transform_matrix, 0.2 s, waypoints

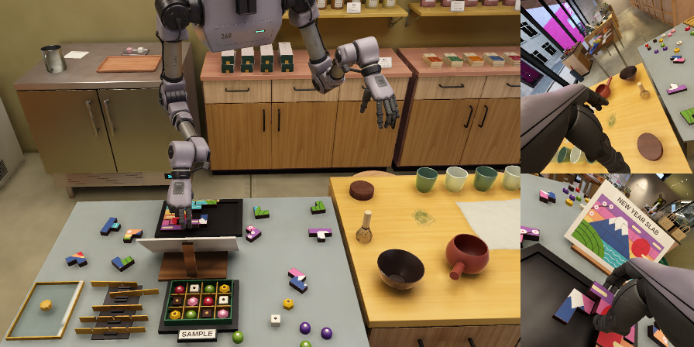R 363 -327 47, 0 0 -100, 93 -37 0, 45, tips 15 16 124, 23 77 126, 5 77 125, -12 42 56, -28 40 51. L 419 321 311, 0 0 -100, -100 0 0, 96, tips 15 12 123, 26 -105 124, 5 -106 125, -16 -106 122, -40 -102 103. Base. Camera 1419 -512 953, -76 32 -57, 40 92 -1
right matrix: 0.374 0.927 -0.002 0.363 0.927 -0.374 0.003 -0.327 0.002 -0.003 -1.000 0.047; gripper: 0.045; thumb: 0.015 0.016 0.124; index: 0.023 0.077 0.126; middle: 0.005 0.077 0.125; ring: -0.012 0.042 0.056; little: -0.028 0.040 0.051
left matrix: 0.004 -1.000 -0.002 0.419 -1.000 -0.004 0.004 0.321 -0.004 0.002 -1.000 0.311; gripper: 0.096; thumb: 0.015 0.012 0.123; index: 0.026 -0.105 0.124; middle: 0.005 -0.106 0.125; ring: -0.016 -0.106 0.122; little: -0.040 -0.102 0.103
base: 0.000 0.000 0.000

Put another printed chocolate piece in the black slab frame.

right matrix: 0.374 0.928 0.004 0.362 0.927 -0.374 0.009 -0.329 0.010 0.000 -1.000 0.045; gripper: 0.030; thumb: 0.015 0.025 0.123; index: 0.023 0.072 0.125; middle: 0.005 0.072 0.124; little: -0.027 0.040 0.051
